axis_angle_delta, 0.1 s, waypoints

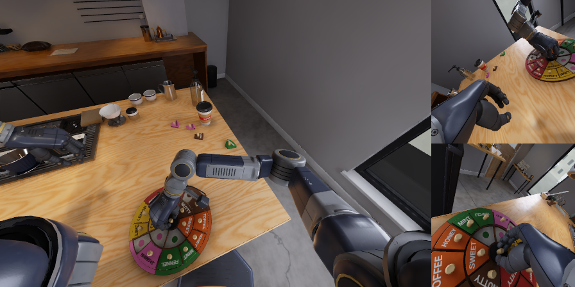R 229 162 983, 0 0 -100, -75 66 0, 13, tips 15 34 125, 23 62 126, 6 61 125, -10 40 65, -22 39 58. L 348 460 1151, 0 -1 -100, -54 84 0, 15, tips 15 -32 125, 24 -62 126, 6 -61 125, -9 -40 66, -21 -39 59. Base. Camera 110 5 1530, 65 2 -76, 3 -100 0

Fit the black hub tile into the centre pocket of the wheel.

right position: 0.0 0.0 0.1; rotation: -0.03 -0.71 -0.71 0.2; gripper: 1.8; thumb: 0.0 -0.4 0.0; index: 0.0 0.4 0.0; middle: 0.0 0.2 0.0; ring: 0.0 0.0 0.0; little: 0.1 0.0 0.0
left position: 0.0 0.1 0.0; rotation: 0.30 0.72 0.63 0.2; gripper: 1.5; thumb: 0.0 0.0 0.0; index: 0.1 0.1 0.0; middle: 0.0 0.0 0.0; ring: 0.0 0.0 0.0; little: 0.0 0.0 0.0
base: 0.0 0.0 0.0
